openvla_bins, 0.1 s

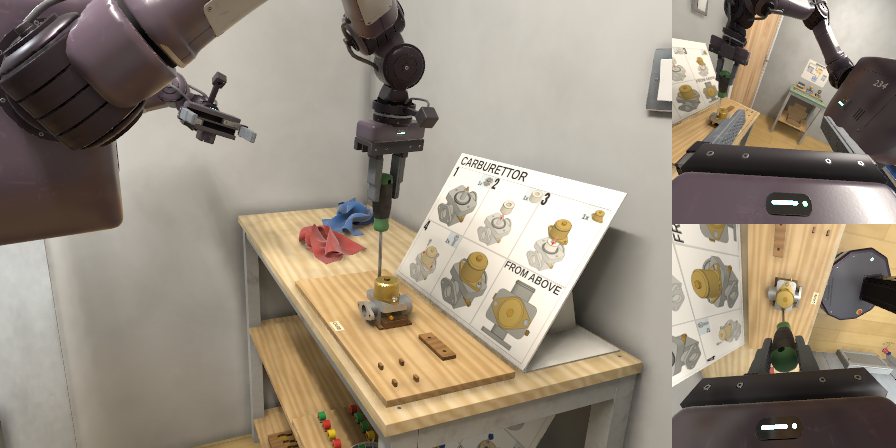R 82 -54 878, -8 93 37, -83 15 -54, 32. L -219 -186 997, 46 32 -83, -83 -19 -53, 110. Base. Camera 427, 1 -96 -28

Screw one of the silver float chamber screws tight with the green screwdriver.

129 128 129 128 86 116 0 128 128 128 128 128 128 255 128 128 128
